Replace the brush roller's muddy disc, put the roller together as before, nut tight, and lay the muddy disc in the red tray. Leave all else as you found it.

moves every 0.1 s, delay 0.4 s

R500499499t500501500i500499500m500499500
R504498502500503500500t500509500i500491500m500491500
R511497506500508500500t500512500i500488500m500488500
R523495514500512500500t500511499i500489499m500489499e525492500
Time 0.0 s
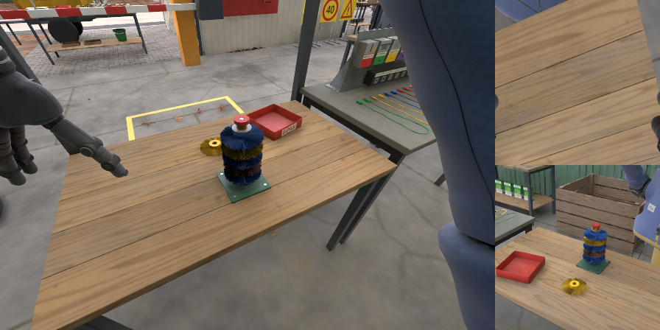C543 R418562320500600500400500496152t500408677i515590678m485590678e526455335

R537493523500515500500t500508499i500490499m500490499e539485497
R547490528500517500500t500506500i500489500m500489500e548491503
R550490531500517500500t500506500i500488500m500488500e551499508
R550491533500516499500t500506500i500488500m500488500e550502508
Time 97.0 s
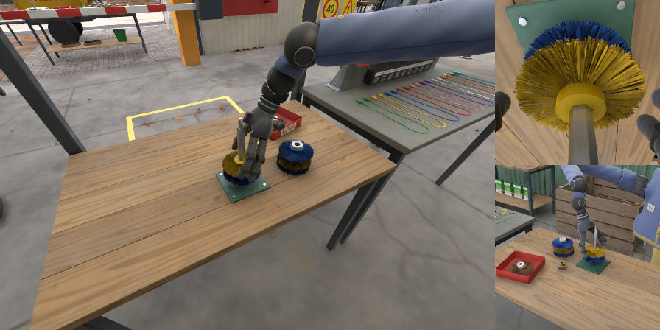C543 R498602375458589484527495404140t500419677i515585678m485577679e635504348

hold
R499497499
R499490499
R502482500t500504500i500496500m500496500
R512473505500501500500t500512500i500488500m500489500
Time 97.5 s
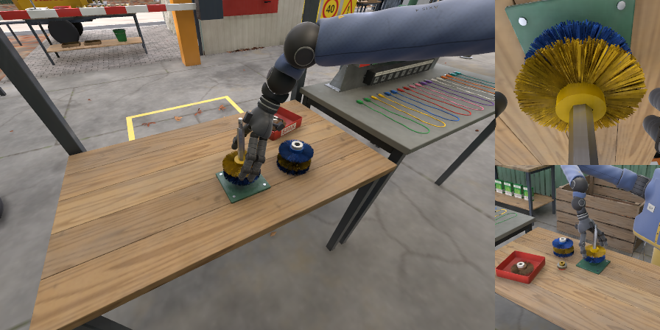C543 R498602375458589484527495404142t500417677i515581678m485581678e635504348

R523467511500502500500i500488500m500489500e518488482
R533463518500503500500t500508500i500488500m500489500e521485477
R539463524500503500500t500505500i500488500m500489500e520486477
R540463530500502500500t500504500i500488500m500489500
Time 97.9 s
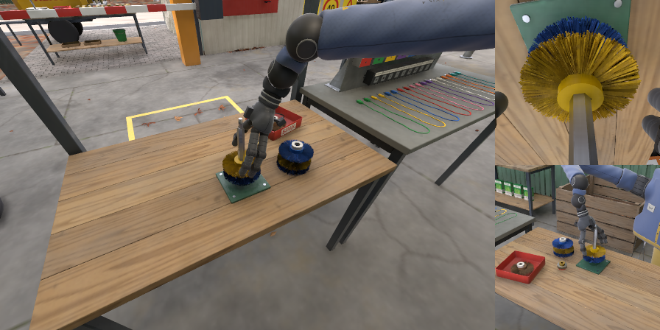C543 R499598375458589484527495404140t500418677i515580678m485580678e635503346

R539465534500502499500t500506499i500488500m500489500
R537468539500503499500t500508499i500488500m500488500
R534470542500503499500t500509500i500488500m500488500
R531473547500503499500t500509500i500488500m500488500e488483500
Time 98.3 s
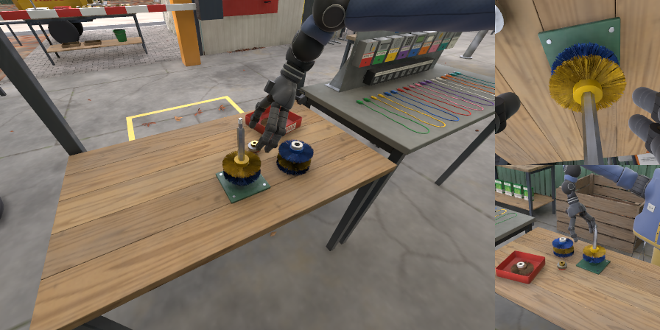C543 R515581385456589486523496403109t500431677i515562678m485564678e644497337

R527475551501503499500t500509500i500488500m500488500e480481505
R521480554501503499500t500509500i500495500m500489500
R516485557501503499500t500510500i500495500m500495500
R509494560501503499500t500512500i500496500m500496500
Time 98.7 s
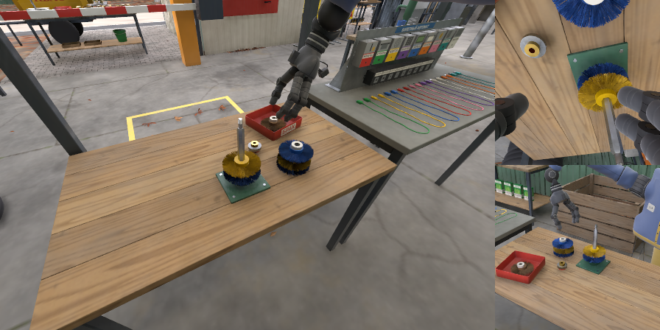C543 R531568402456589487519495402086t500440677i515548678m485549678e647492332

R504502562501503498500t500512500
R498513560501503498500t500502499i500496499m500495499
R492523557501503499500t500502500i500499500m500499500e451513534
R489535551501503499500t500503500i500498500m500498500
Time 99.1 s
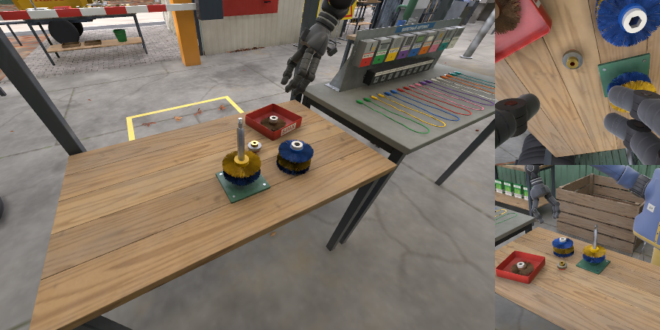C543 R540560427455589489515495401064t500452677i515539678m485539678e636485336

R487543543502503499500t500508499i500496499m500496499
R487551534t500501500i500499500m500500499
R489556526502502500500t500499500i500502500m500502500
R491559517501502500500i500503501
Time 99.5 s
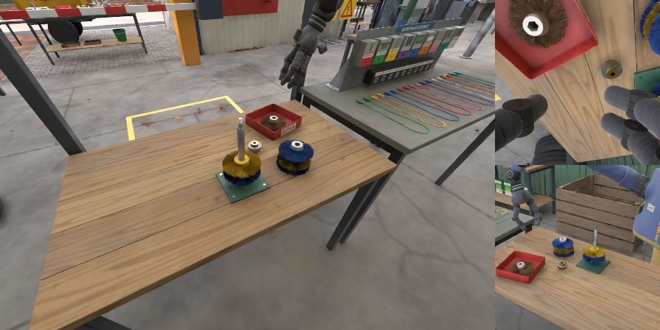C543 R540565449455589489511494401055t500458676i515536678m485535678e615486349

R494557510501502500500
R495545504
R497530500
R498514499
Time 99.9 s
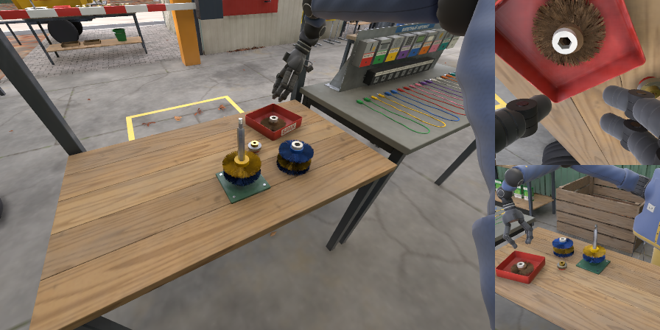C543 R535590466455589491508494401050t500462676i515535678m485535678e603499361

R499504499
hold
hold
R500504501
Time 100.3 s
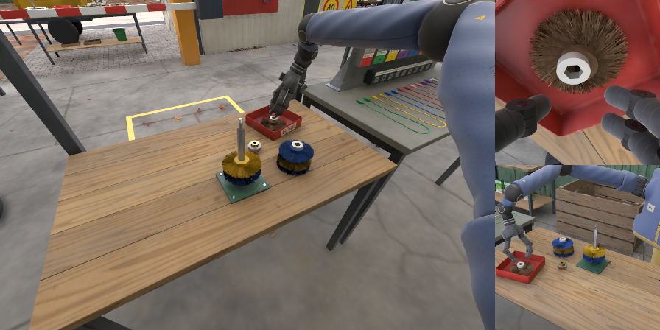C543 R534607468455589492507495400052t500462676i515536678m485536678e603511365

R502510502
R502515502
R502516501
R501513500
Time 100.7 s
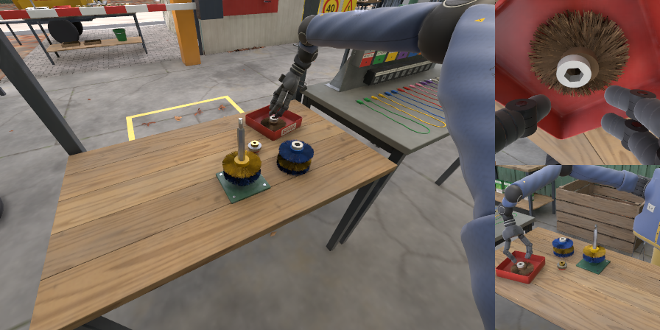C543 R534608469455589493507495400052t500462676i515536678m485536678e604512365

R500509499
R499504499
hold
hold
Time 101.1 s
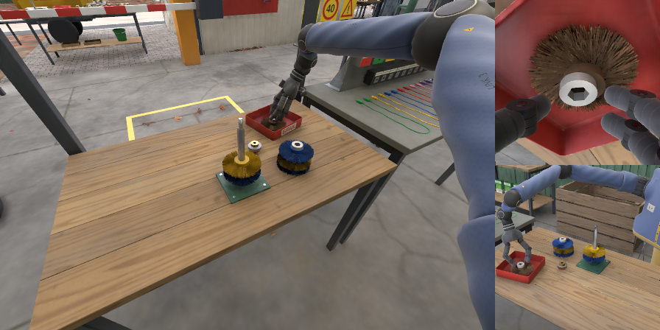C543 R535614470455589492507495400052t500462676i515536678m485536678e603516366

Rt500508500i500491500m500492500
Rt500511500i500488500m500489500
Rt500511500i500500499m500489500
Rt500499500i500501499m500502500
Rt500498499i500499498m500503499
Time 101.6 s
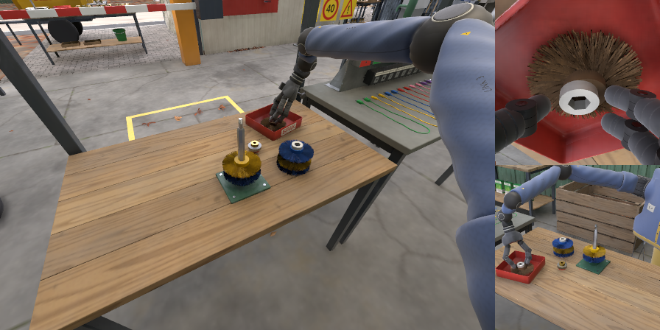C543 R535616470455589493507495400052t500462676i515536678m485536678e604518367

Rt500505498i500490499m500496499
Rt500508498i500490499
Rt500498501i500502501m500497501
Rt500499501i500499500m500502501
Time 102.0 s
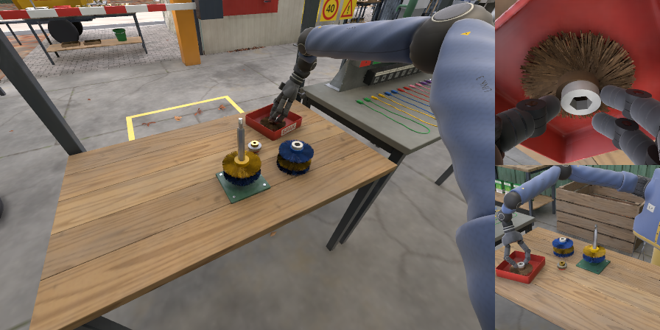C543 R535616470455589493507495400037t500470676i515532678m485528678e604518367

Rt500504499i500496499m500499500
Rt500510497i500492498m500495498
R499494498t500511497i500491498m500494498
R499487498i500490497m500494498
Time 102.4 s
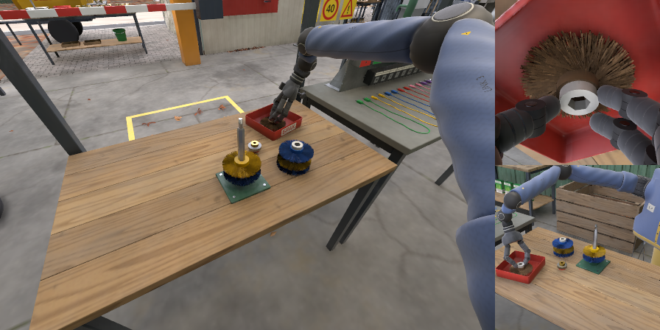C543 R535616470455589493507495400034t500470676i515529678m485524678e604518367

R498477494t500509498i500488497
R494468485500498500500
R490462475500497500500i500487497m500498500
R486462466500496499500
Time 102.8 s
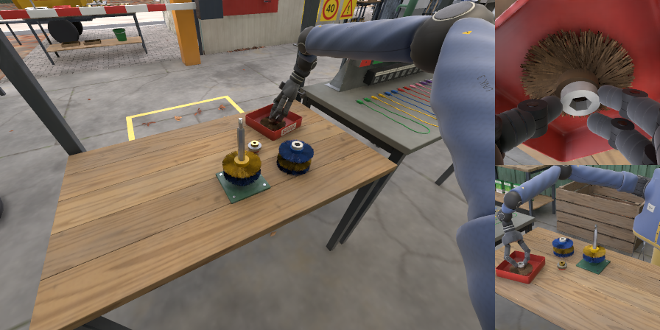C543 R535616470455589493507495400029t500474675i515529678m485521676e604517366

R485463460499496500500
R483464458499497500500t500510497i500486496e517479485
R483466456499497500500e517480484
R482467456499496500500
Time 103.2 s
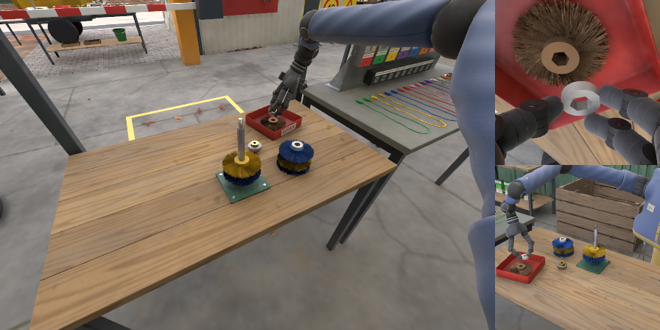C543 R532602462455589492510496401026t500474676i515529678m485517675e608510363

R482469455499496500500
R481469455499497500500
R481470454499497501500
R482470454499496501500
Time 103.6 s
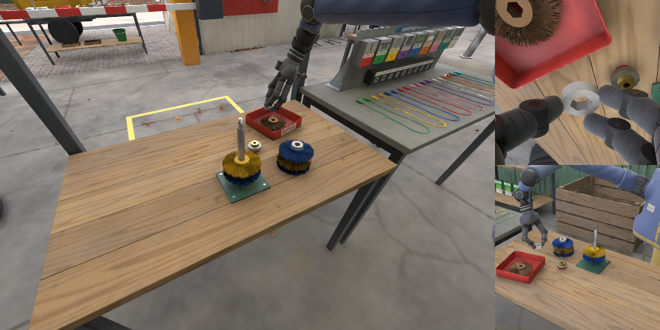C543 R525586444456589490515496401026t500475676i515529678m485517676e618499355

R481471453498496500500e509487488
R480471452498497500500e508487488
R480473452499497500500e508490489
R480474452499496500500e507492491
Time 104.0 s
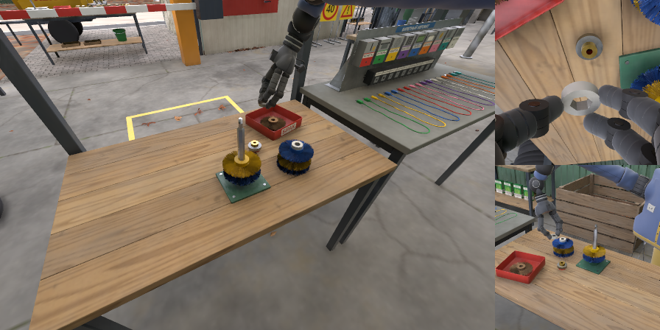C543 R519575427457589489518497402026t500475676i515529678m485517676e625493348

R481476452499496500500e506492492
R480477451499496500500t500509497m500498499e505493492
R480480451499496500500e504495494
R480485453498496501500e503497496
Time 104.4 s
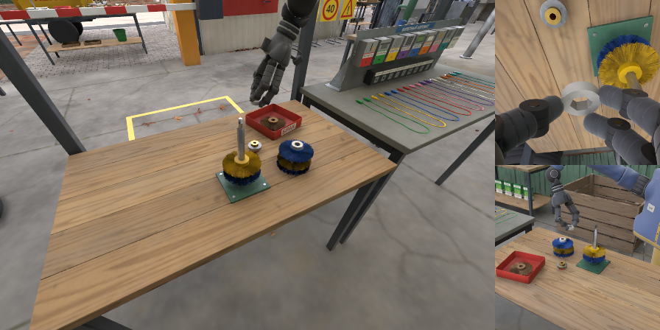C543 R510562404457589486523496403026t500475676i515529678m485517676e630487342

R484494462498496501500
R490504476499496500500
R494506488
hold
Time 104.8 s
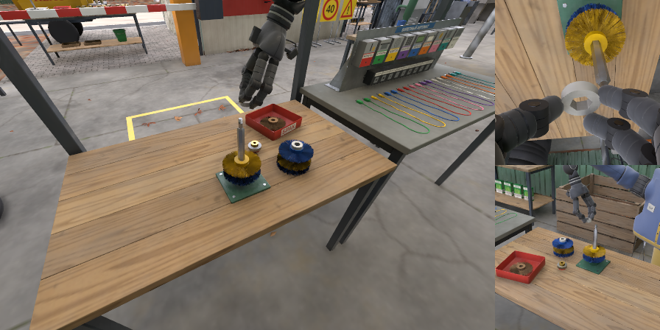C543 R502553383458590484529496404026t500475676i515529678m485517676e632483338

hold
hold
R499506499500504500500
R499514499500508500500
